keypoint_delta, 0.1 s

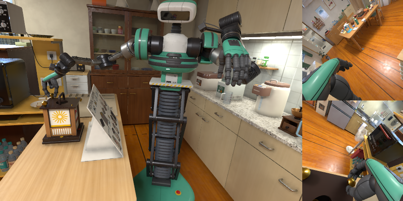R -541 300 911, 1 100 -1, -99 1 11, 18, tips 15 28 124, 24 60 126, 6 63 125, -10 43 56, -22 41 51. L 263 98 587, 0 100 0, 10 0 99, 96, tips 15 12 123, 21 -106 124, 4 -106 125, -13 -107 122, -28 -104 102. Base. Camera 1367, 2 32 95, 100 -6 0

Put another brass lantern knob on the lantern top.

R499500501481501493518500511t503514496i499492498m500494498r500500500l501499501 L500501499500499501500499501 B500500500
